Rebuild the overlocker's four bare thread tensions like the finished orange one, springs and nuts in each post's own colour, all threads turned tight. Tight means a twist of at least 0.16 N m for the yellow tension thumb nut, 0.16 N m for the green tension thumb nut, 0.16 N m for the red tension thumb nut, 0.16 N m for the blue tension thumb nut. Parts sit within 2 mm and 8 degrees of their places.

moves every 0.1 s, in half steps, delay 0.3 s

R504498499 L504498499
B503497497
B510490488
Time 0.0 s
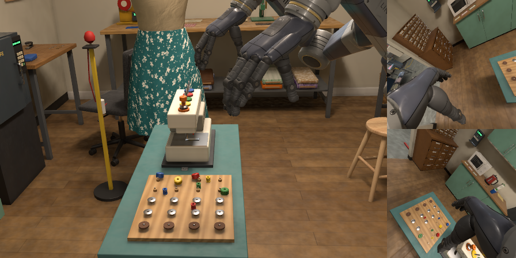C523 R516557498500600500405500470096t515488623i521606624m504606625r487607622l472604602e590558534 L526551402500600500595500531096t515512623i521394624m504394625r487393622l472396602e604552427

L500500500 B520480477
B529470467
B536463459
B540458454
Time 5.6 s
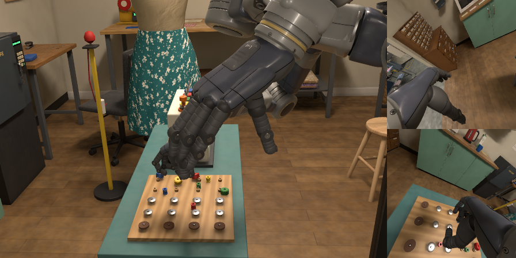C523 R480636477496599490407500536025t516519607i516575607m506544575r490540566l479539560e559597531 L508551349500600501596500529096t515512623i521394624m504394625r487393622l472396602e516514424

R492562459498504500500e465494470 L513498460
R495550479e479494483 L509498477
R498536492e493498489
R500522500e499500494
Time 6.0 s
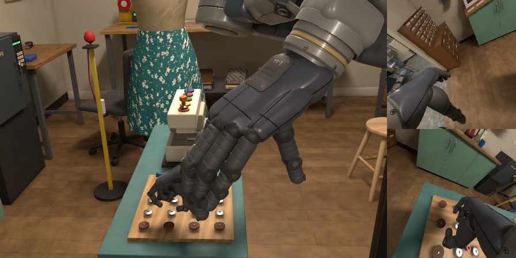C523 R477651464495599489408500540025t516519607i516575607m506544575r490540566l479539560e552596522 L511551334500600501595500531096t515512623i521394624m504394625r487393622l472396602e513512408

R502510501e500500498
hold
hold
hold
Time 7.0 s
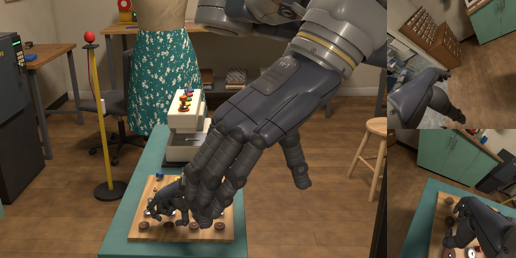C523 R476657463495599488408500540025t516519607i516575607m506544575r490540566l479539560e551596521 L512551333500600500595500531096t515512623i521394624m504394625r487393622l472396602e513512407

Rt500502500i500498501
R500506502t500505500i500496501 L502498501
R500514502500502502500i500495500
R502512501i501495500
R502504501i501495500
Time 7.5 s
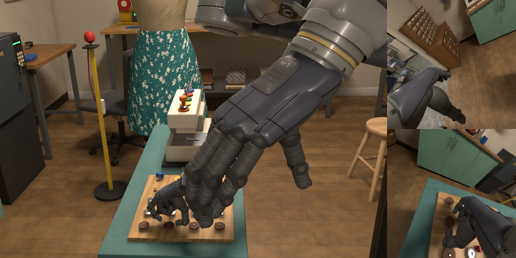C523 R476657463495599488408500540022t516521607i516573608m506544575r490540566l479539560e551596521 L512551333500600500595500531096t515512623i521394624m504394625r487393622l472396602e513512407

Rt501502500i501495500
Rt501502500i501495500
Rt501503500i501495500
Rt500501499i500498499m500500499
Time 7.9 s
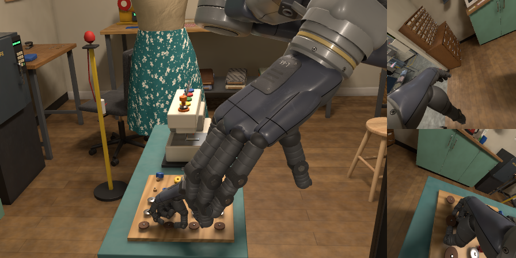C523 R476659463494599489409500541016t517524607i518566608m506544575r490540566l479539560e551597520 L512551333500600500595500531096t515512623i521394624m504394625r487393622l472396602e513512407

Rt500503498i500497498m500500497r500501498l500500498
Rt500504498i500495498
R502496501t500505498m500500497r500500497l500500497
R502490501t500505498i501493498m500500497r500500497
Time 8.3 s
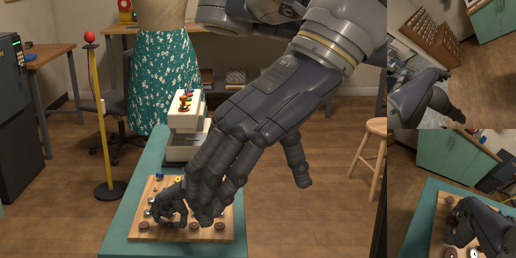C523 R476659463494599489409499541014t517525607i518565608m506544573r490540565l479539559e551597520 L512551333500600500595500531096t515512623i521394624m504394625r487393622l472396602e513512407

R502480501t500505498i501492497m500500497l501501498
R500468502t500506498m500500497r500501497l501501498
R501454514t500507497i502491496m500500497l500501498
R503444530500498500500e511498526
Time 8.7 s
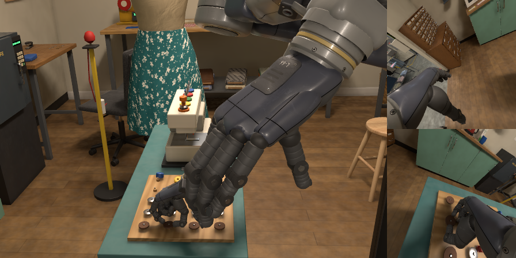C523 R476657463494599489409500541013t517526607i517565609m507544569r490541562l479540556e552597521 L512551333500600500595500531096t515512623i521394624m504394625r487393622l472396602e513512407

R507438554t501508496i502490495m500501498r499501498l500501498e524500539
R509436576500498500500e540504544
R509440586t501509496i502489494m500501498r500501498l500501498e548504542
R510442590500498500500e545498540
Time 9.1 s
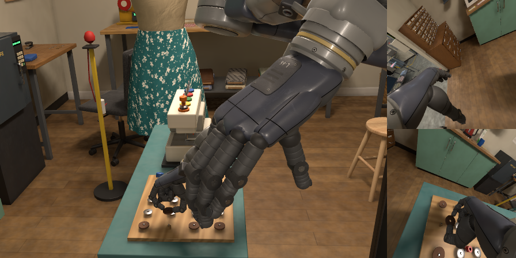C523 R477645470494599489409499540013t517526607i518565609m507544566r490542559l478541554e555597526 L512551333500600500595500531096t515512623i521394624m504394625r487393622l472396602e513512407

R510442590500496500500m500500498r500501498l500500498e541494541
R508444591e535492541
R508444591500496498500e529488542
R509444593e525482543
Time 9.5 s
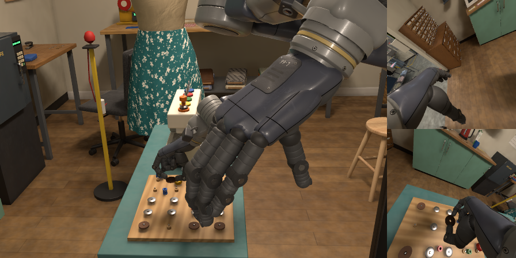C523 R479632489494599488408499539014t517526607i518565608m507545564r490543557l478542552e566597535 L512550333500600500595500531096t515512623i521394624m504394625r487393622l472396602e513512407

R509444593502496500500e525478543
R511446592e523476544
R511446592500496500500e521474544
R509448593e520472545
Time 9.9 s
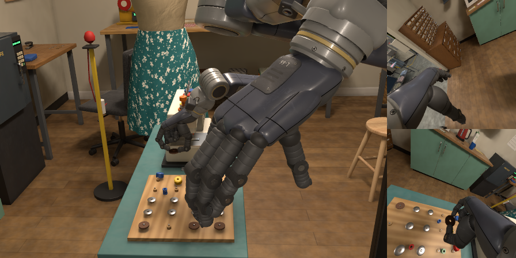C523 R481619511495599488407500536014t517526607i518565608m507545563r490543556l478542551e573593544 L512550333500600500595500531096t515512623i521394624m504394625r487393622l472396602e513512407

R509448593500496500500e519468543
R509450595500496500500e519466541
R510452597500496500500e518466539
R510454597500496500500e518464537
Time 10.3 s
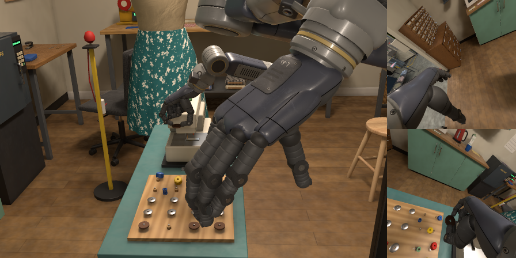C523 R483608532495599488406500533014t517526607i518565608m507545563r490543556l478542551e578588553 L512550334500600500595500531096t515512623i521394624m504394625r487393622l472396602e513512407

R510456597500496500500e517464533
R510460597500496500500e514464530
R510464598e511466528
R511466600500498500500e509466527
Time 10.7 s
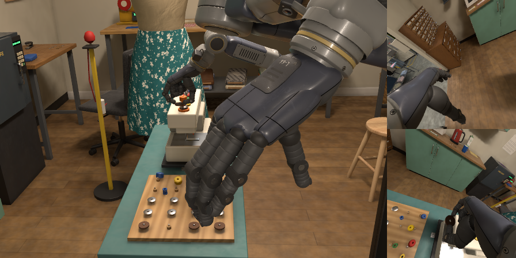C523 R484598553496599488405500530014t517526607i518565608m507545563r490543556l478542551e583580561 L512550334500600500595500531096t515512623i521394624m504394625r487393622l472396602e513512407

R511472602500496500500e506468523
R511478602e503468522
R511486602500498500500
R512494604502496501500
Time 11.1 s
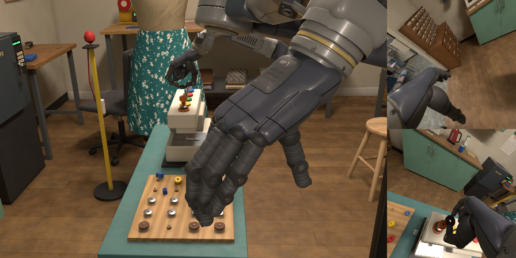C523 R486592573496599487404500528014t517526607i518565608m507545563r490543556l478542551e585572567 L512550334500600500595500531096t515512623i521394624m504394625r487393622l472396602e513512407

R512502604
R511506602500498500500e484470517
R511512602500498500500e475468517
R511516600e469468514
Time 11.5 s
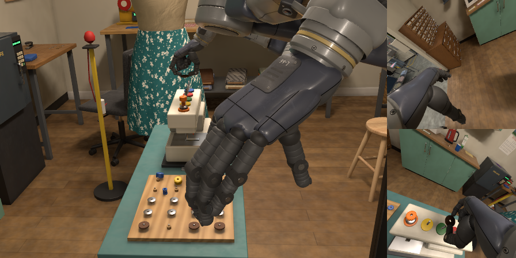C523 R489591596496599488403500526014t517526607i518565608m507545563r490543556l478542551e584567571 L512550334500600500595500531096t515512623i521394624m504394625r487393622l472396602e513512407

R509526576502498501500
R508534548
R505532521
R503522503
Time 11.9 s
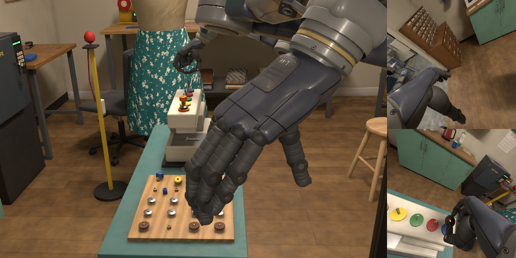C523 R491596618497599487403500524014t517526607i518565608m507545563r490543556l478542551e578561573 L512550334500600500595500531096t515512623i521394624m504394625r487393622l472396602e513511407

R501512498
hold
hold
hold
